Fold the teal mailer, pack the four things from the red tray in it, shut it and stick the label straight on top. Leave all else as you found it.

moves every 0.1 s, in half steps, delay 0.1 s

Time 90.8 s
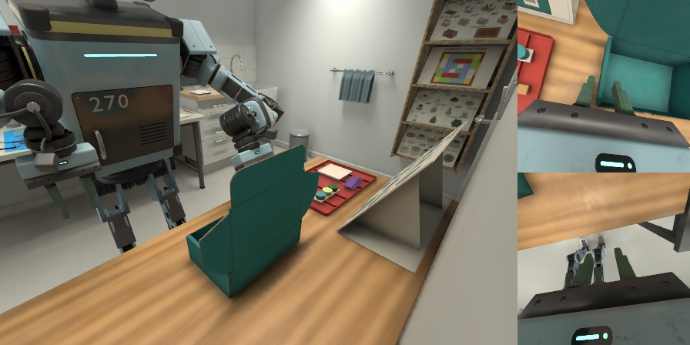C526 R407577353501600500429501429038e340529315 L504590389540582460428501430032e507556484

L578458586509500509500e529436586
L586462593512500510508
L585472596512500510500
L587478595510502511511
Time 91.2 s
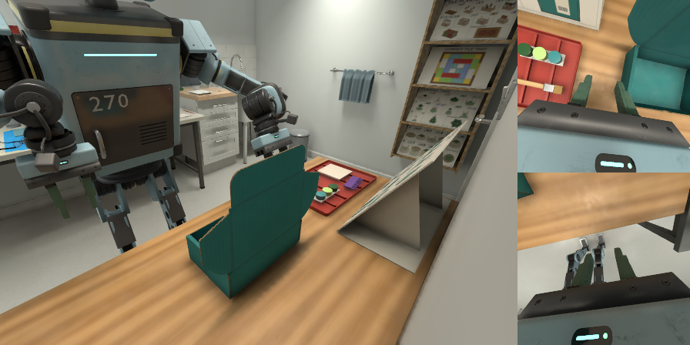C526 R407577353500600500429501429038e339529315 L521582407534588466428501431043e512541504

L587490595511500512500
L588498596513500511514
L588510596513500511500
L587518595510500511517
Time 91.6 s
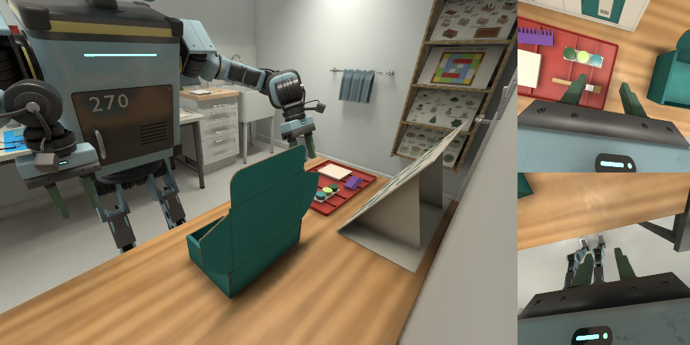C526 R407577353500600500429501429038e339529315 L539580428526593473427500431068e511530520

L584524594510500511500
L584528594512500510518
L586530593512500510500
L584534594512500510511
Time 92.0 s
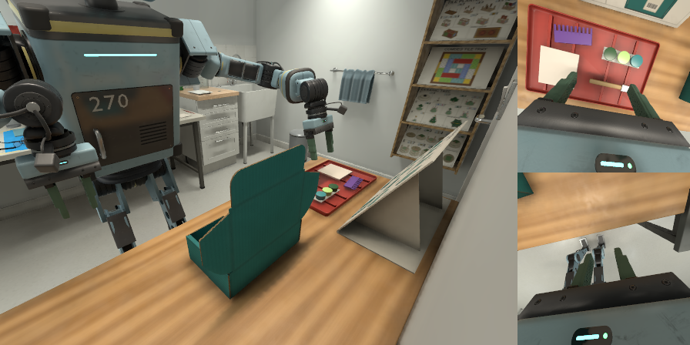C526 R407577353500600500429501429038e339529315 L558586448519596480427500431100e509526525

L575550585511500508500e504506491
L563574569508500507500e507520478
L540566542506500503500
L515534517
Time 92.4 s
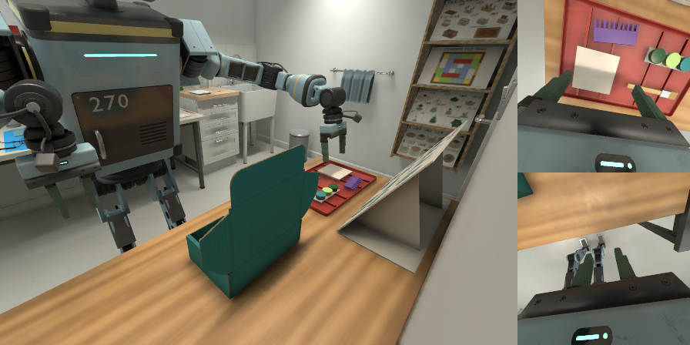C526 R407577353500600500429501429038e340529315 L572596464513598486427499431110e510528523

hold
L499498498500500500500
L500500500
hold
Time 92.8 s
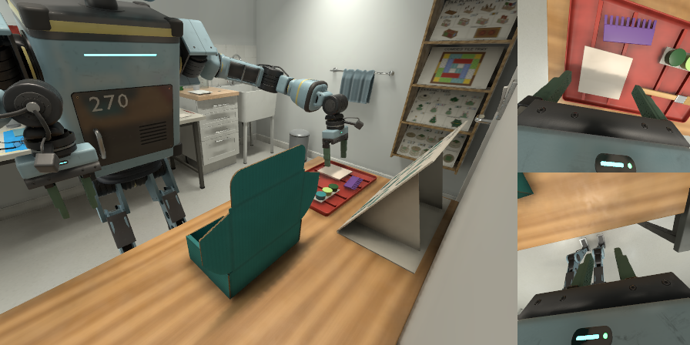C526 R407577353500600500429501429038e339529315 L573600466512598487427500431110e510529522

hold
L501514497
L503538494500502500500
L503550494
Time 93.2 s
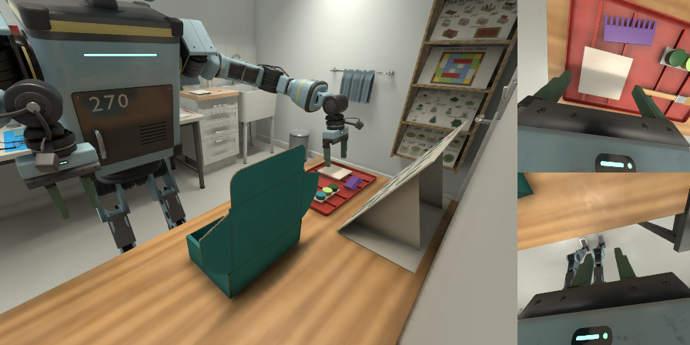C526 R407577353500600500429501429038e340529315 L574601466512598487427500431110e510530522

L501548497
L500534500
L499520498
hold
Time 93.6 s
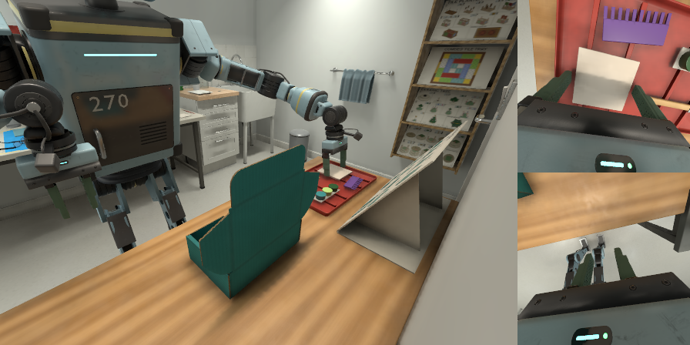C526 R407577353500600500429501429038e340529315 L574611465512598487427500432110e510535518

L500502500
L500500500502500499478
hold
L500500500
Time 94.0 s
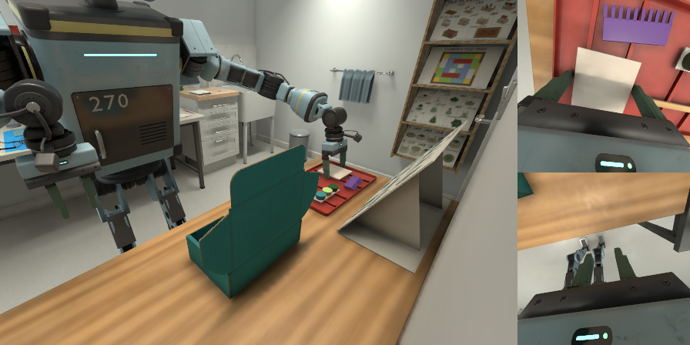C526 R407577353500600500429501429038e340529315 L574612465512599488427500432100e510535518

hold
hold
hold
L500468500
L496436497
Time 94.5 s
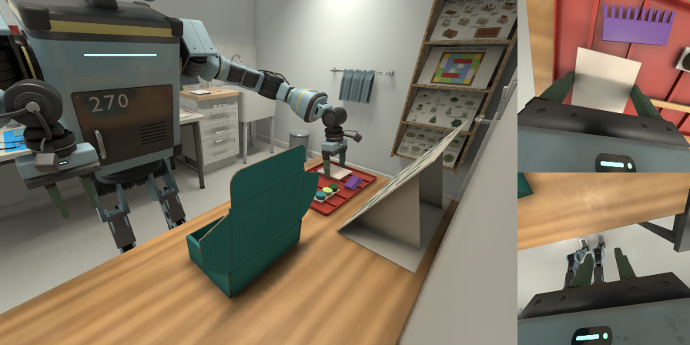C526 R407577353500600500429501429038e340529315 L574610465512599488427500432099e510534519

L487412484
L470414464498500501500
L449438436
L430470417500498500500
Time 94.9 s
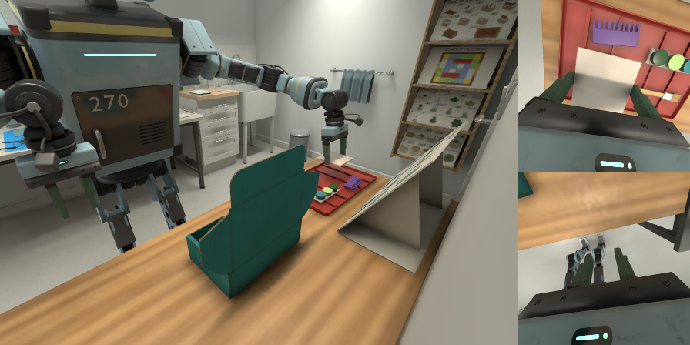C526 R407577353500600500429501429038e340529315 L568593458512598487427500432099e510529521

L421490403
L421490403e511520461
L421492403501498502500e514522452
L422492405e512526444
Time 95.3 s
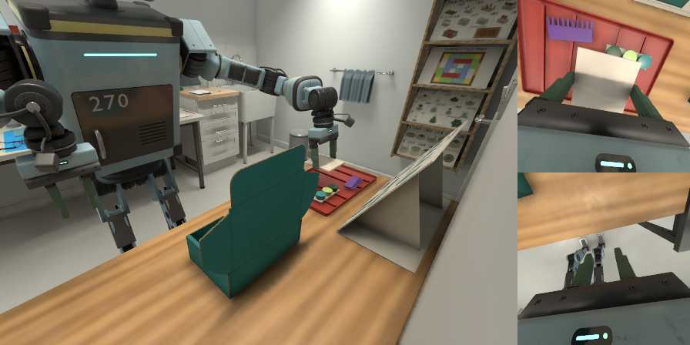C526 R407577353500600500429501429038e340529315 L551591437513598488428501431099e513533514

L421496403e510532436
L423490403498498501500
L422494405
L422492405
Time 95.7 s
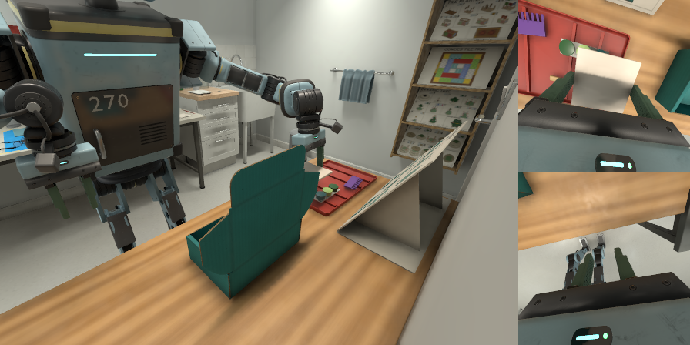C526 R407577353500600500429500429038e340529315 L535589416512599488429500430099e514540499

L422496405500498500500
L419498404
L419498404
L418500407e484516403
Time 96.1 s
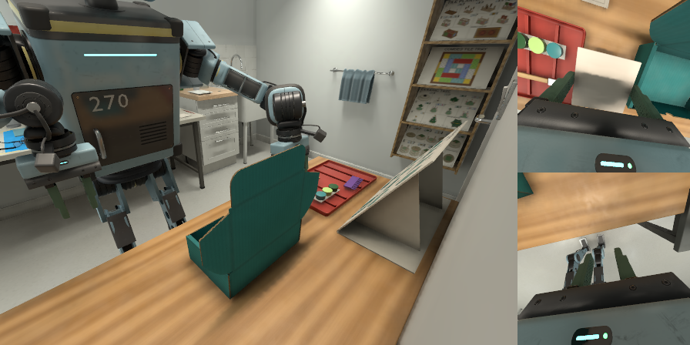C526 R407577353500600500429500429038e340529315 L518589396512599488430500429099e513546478

L418502407499500498500e477512404
L418504407e469512401
L418506407e460510401
L417508410e455506404
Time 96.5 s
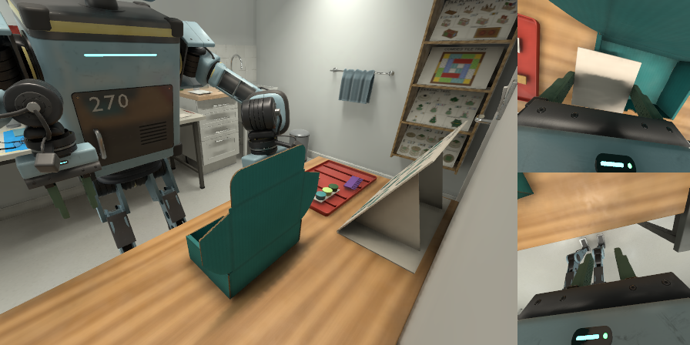C526 R407577353500600500429500429038e340529315 L502589378513598488430500429099e509548462

L417506408e449502405
L422508414e446498413
L453504448
L484498481
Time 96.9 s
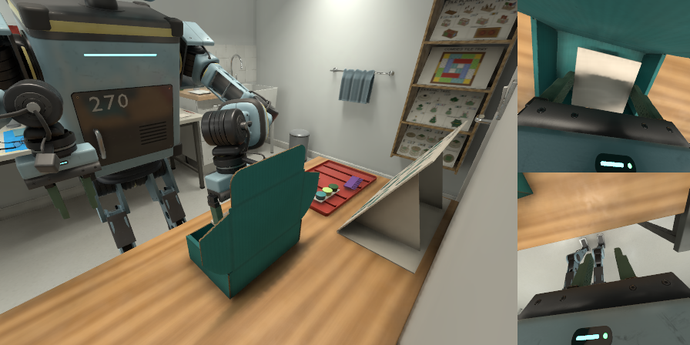C526 R407577353500600500429501429038e340529315 L485591359513598488430501429099e497548439

hold
hold
hold
L500500500500498500500
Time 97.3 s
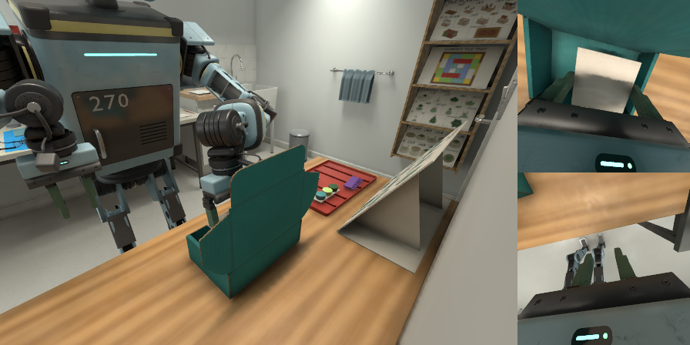C526 R407577353500600500429501429038e340529315 L485591359512598488430500429099e497548440

L500520500
L501558502
L501584502
L500586500
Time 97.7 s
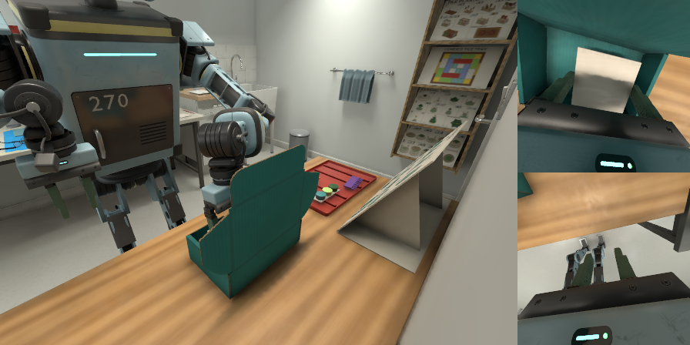C526 R407577353500600500429501429038e339529315 L485602359512599488430500428099e494552441

L502568499
L500544500
L500524500
L500510500
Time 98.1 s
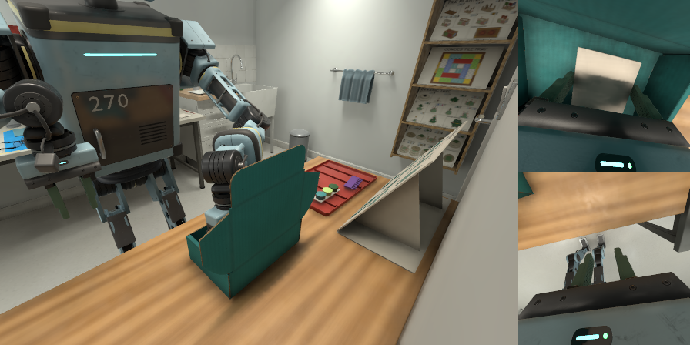C526 R407577353500600500429501429038e339529315 L485612359512598488430500428099e492556441

L501504502500500500511
hold
hold
hold
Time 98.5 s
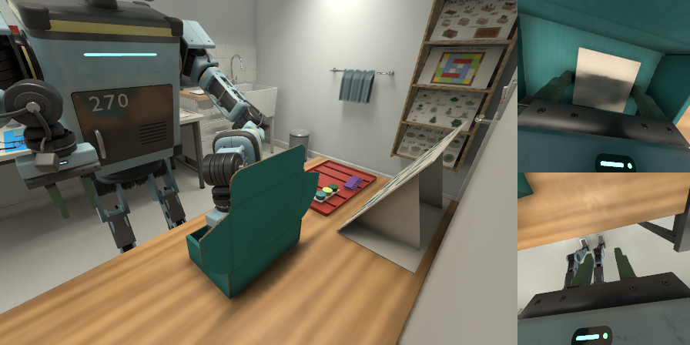C526 R407577353500600500429501429038e339529315 L485613359512598488430500428110e492557442

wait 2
L500444500e518478495
L502392504500500500490e531460495
L521384523500498500500e540458513
L544414550500494500478e547472539
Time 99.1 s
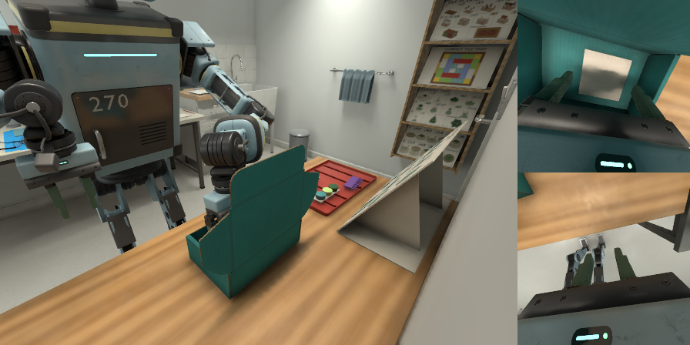C526 R407577353501600500429501429038e340529315 L486599360513598487430500428100e495553441

L569448577500492500500e555486571
L585478596500490500483e553494594
L593492603500486500500
L594494600498484501489
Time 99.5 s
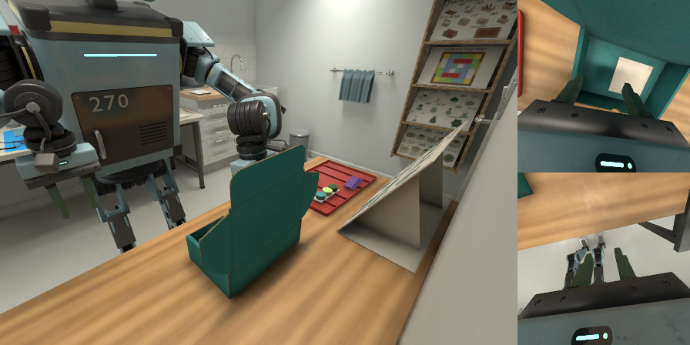C526 R407577353501600500429501429038e339529315 L504589380514598488436500423069e508548461

L595496597498476501500
L600496594497468499496
L605500590497456499500
L608502586496446497500e512480575
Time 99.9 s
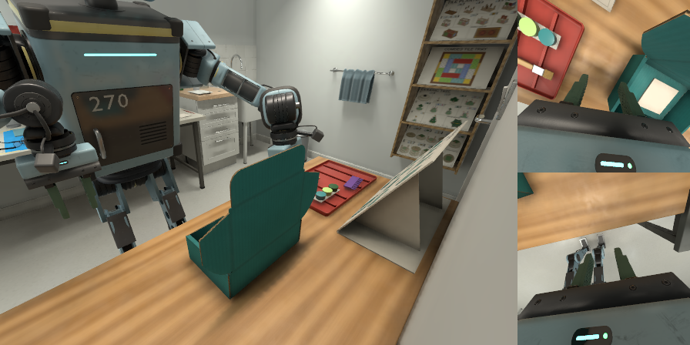C526 R407577353500600500429501429038e339529315 L525589400517598489456498410055e513547482

L607502580495438498500e510482562
L606502576494432497500e505486549
L603508573495430498500
L604502570494430497500
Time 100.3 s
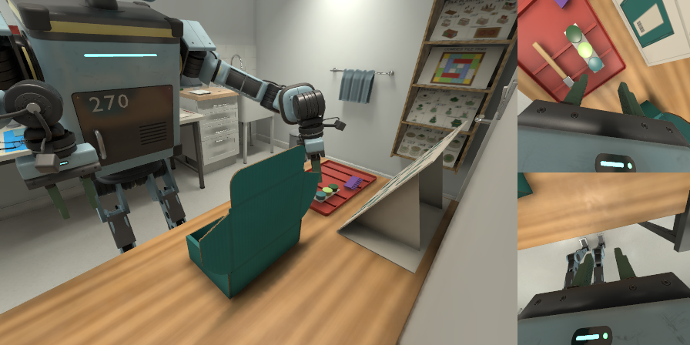C526 R407577353500600500429501429038e340529315 L545589415522597494497495400055e514544491

L599506570494430497500
L602506571494430497500
L605506572492430497500
L603512568492432497500
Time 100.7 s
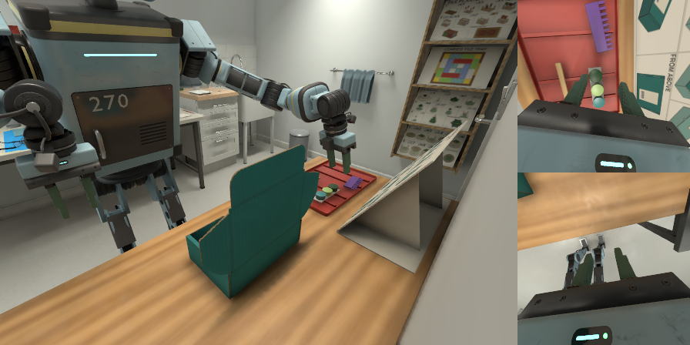C526 R407577353500600500429501429038e339529315 L570591433524597503553489416055e514542495

L593538562494440497500
L576560551496454497500e501502468
L542546530499474498500
L515516508
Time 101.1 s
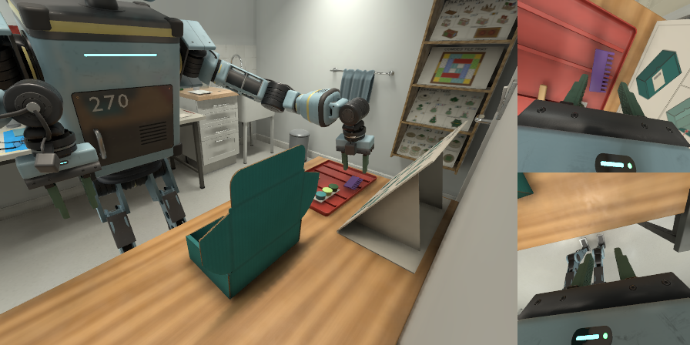C526 R407577353500600500429500429038e340529315 L586600444523597508579487440055e514542489

hold
hold
hold
hold
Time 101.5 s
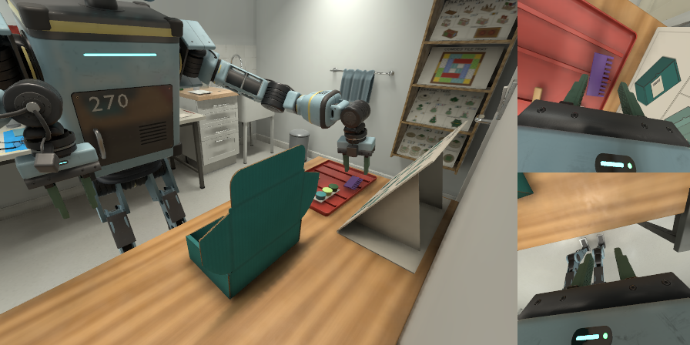C526 R407577353500600500429501429038e339529315 L586600443523597508579486440055e514542489

L497522499500502500500
L496544500500504500500
L496550500
L500540500
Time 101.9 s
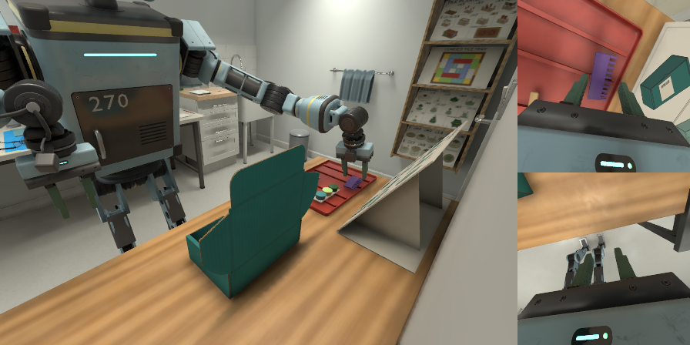C526 R407577353500600500429501429038e339529315 L585607444523597508578486438055e513545488

L499526498
L499514498
L500506500
hold
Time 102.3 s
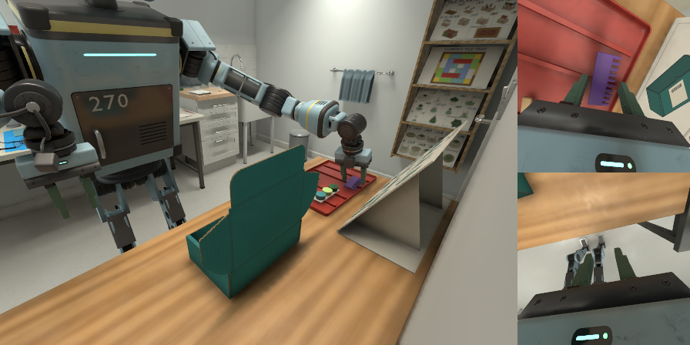C526 R407577353501600500429501429038e340529315 L585610443524597508578486438055e513546487

hold
L500506500500500500475
hold
hold
hold
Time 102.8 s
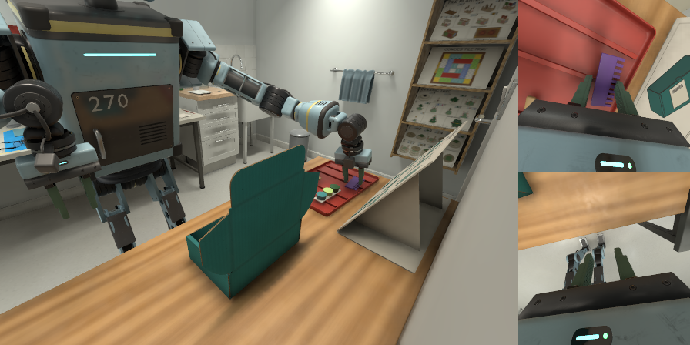C526 R407577353500600500429501429038e340529315 L585611444523597509578487438034e513546486

hold
hold
L505482502501500502504
L510462506505502504524
L523450513506502508500
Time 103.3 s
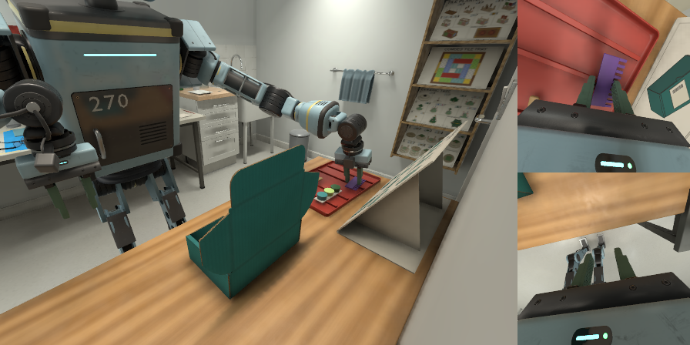C526 R407577353500600500429501429038e340529315 L586608444522597509577488438041e514544486

L530454518509504513500
L522470511
hold
L498500501503500501500
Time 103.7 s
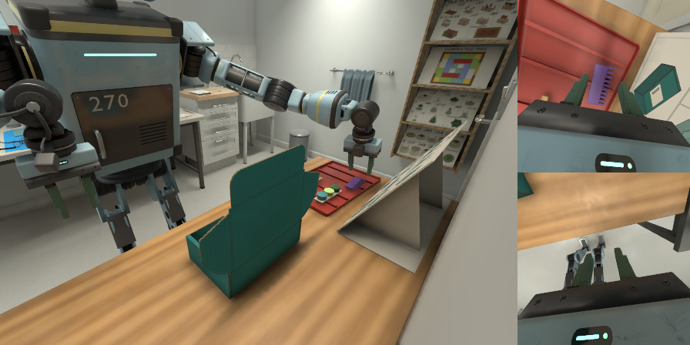C526 R407577353500600500429501429038e340529315 L590601446516598513577496436054e516539479

hold
L500500500500500500500
L500504500
L500524500500502500500
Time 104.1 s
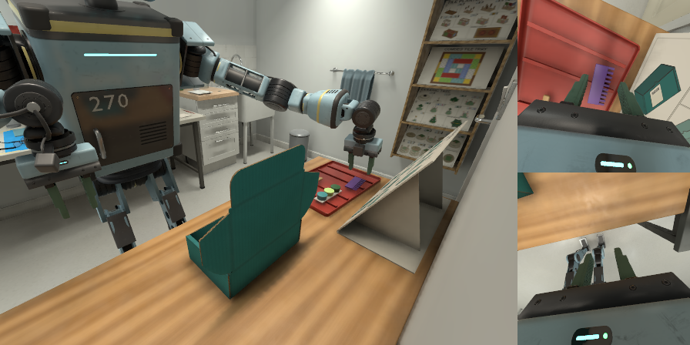C526 R407577353500600500429501429038e340529315 L590601446516598514577497436054e516539479

L498544501500504500500
L498548501500504500500
L500538500
L502526499
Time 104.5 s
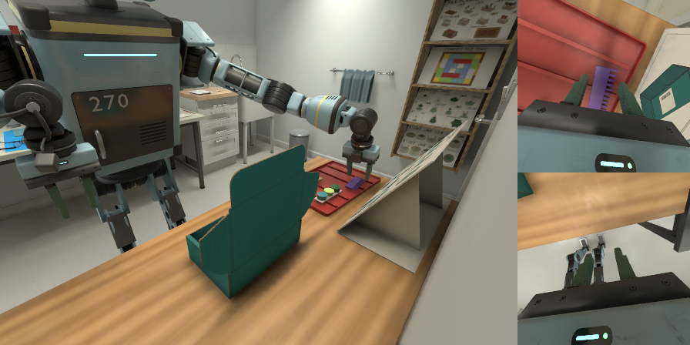C526 R407577353500600500429501429038e340529315 L590609447516598513575497434054e515541476

L500514500
L500504500
L500502500
L500500500500500500476
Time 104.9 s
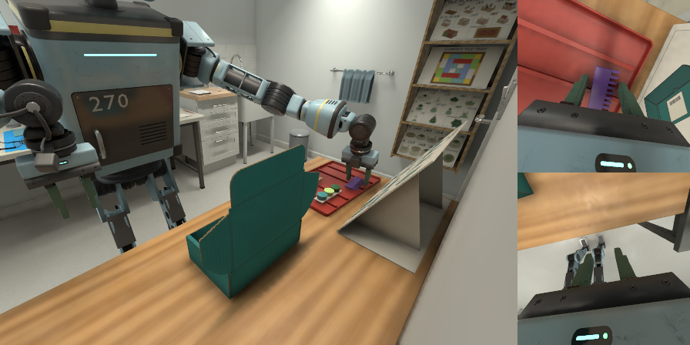C526 R407577353500600500429501429038e340529315 L590612447516598513575496434054e514542475

hold
hold
hold
hold
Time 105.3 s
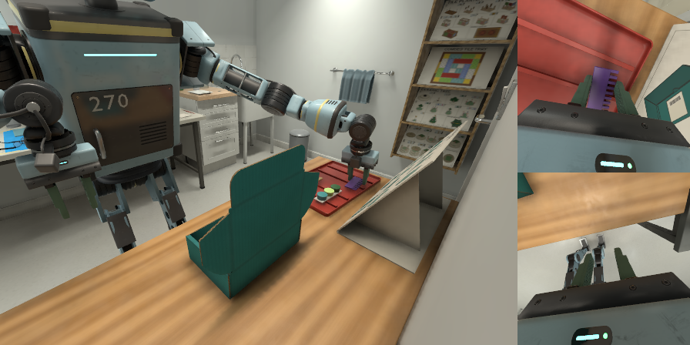C526 R407577353500600500429501429038e339529315 L590612447516598513575496434041e514542475

hold
L500468500
L496436497500502500500
L482414487500512500500e511482555
L459416472501524502500
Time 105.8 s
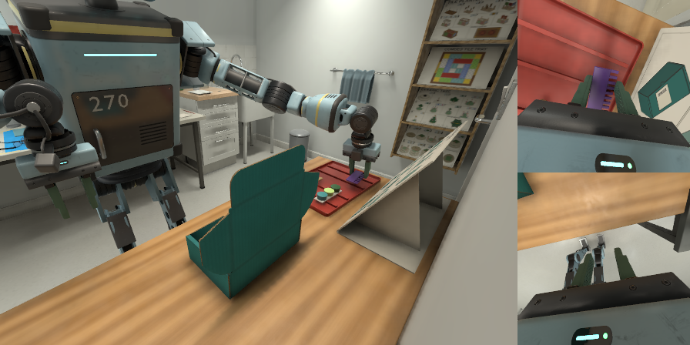C526 R407577353500600500429501429038e340529315 L588600445517598513573496432041e516540482

L429440453503540501500
L407472438503552501500
L396490430501560502500
L394494426501564502500
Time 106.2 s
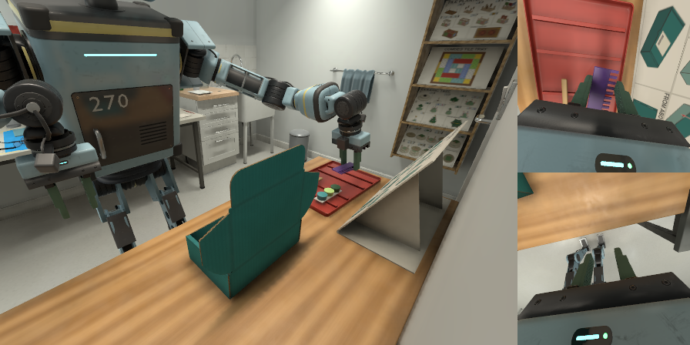C526 R407577353500600500429501429038e339529315 L571591433521597507544497410041e515542492

L394496426503564501500e497508506
L394496426504566503500
L394494424502566504500
L393494423501566502500
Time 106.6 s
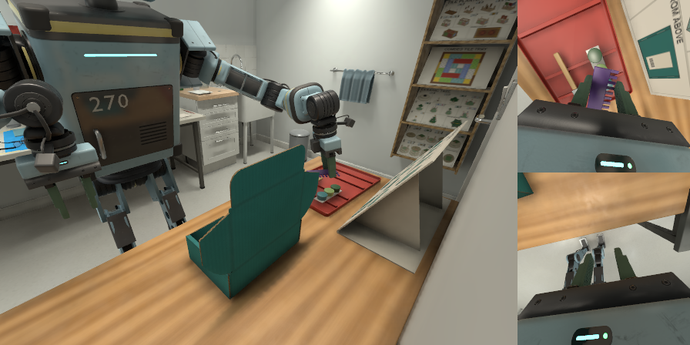C526 R407577353500600500429501429038e340529315 L551590419522597500504499400041e514543493

L395496423503564501500
L399496422503560501500
L403496417501554502500e495508442
L408500413501548502500e491508430
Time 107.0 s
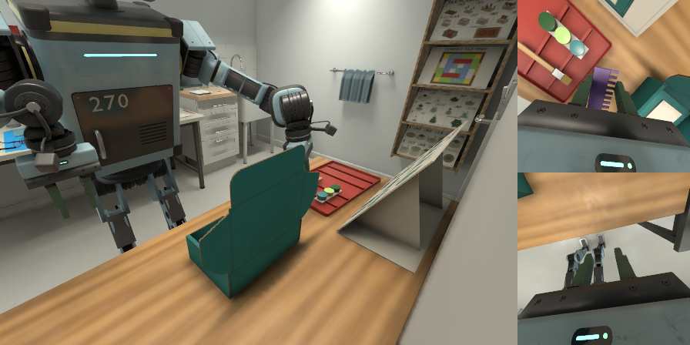C526 R407577353500600500429501429038e340529315 L529589403520598491459500409041e513546485

L415504404500540500500e486510415
L421508399500532500500e478510405
L430508394500524500500
L440510401500520500500
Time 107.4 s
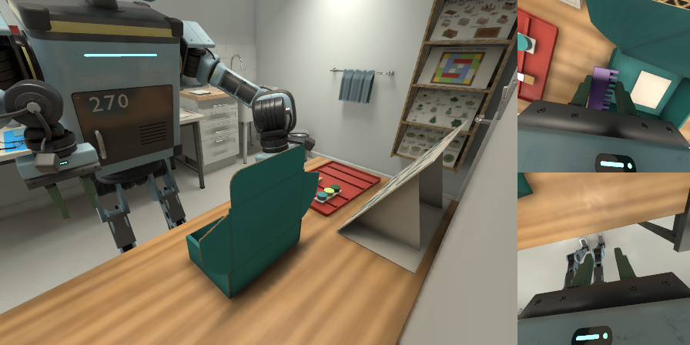C526 R407577353500600500429500429038e340529315 L511590382516598487435500424041e510548468

L463508436
L486502478
hold
hold
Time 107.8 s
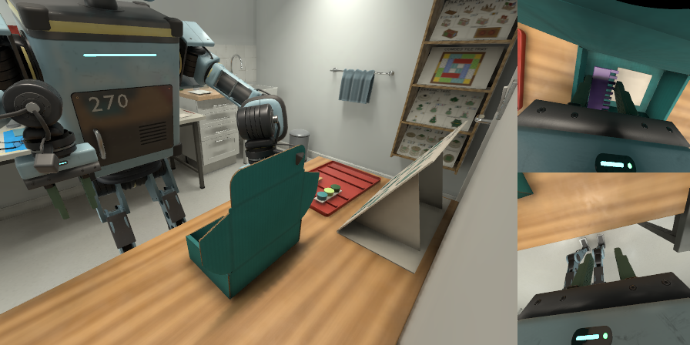C526 R407577353500600500429501429038e340529315 L504591371515598485430500428041e505549454

hold
hold
L501538497
L503576496
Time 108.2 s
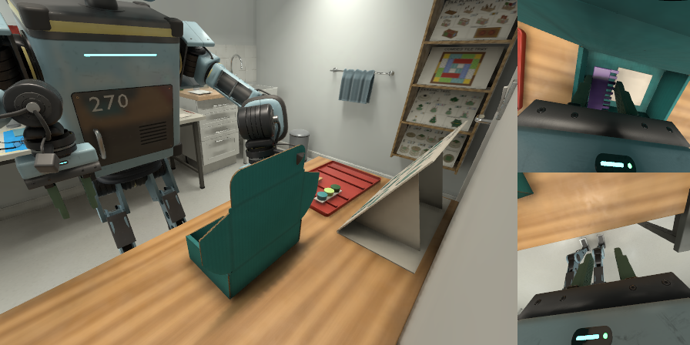C526 R407577353500600500429501429038e340529315 L505594371515598485430500428041e505550455

L502592499
L502580499
L500558500
L500534500
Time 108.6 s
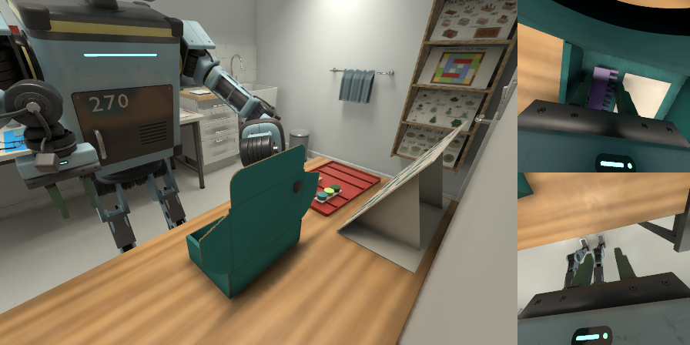C526 R407577353500600500429501429038e340529315 L505611370515598486431500428041e501556455

L500516500
L500508500500500500515
L500504500
hold
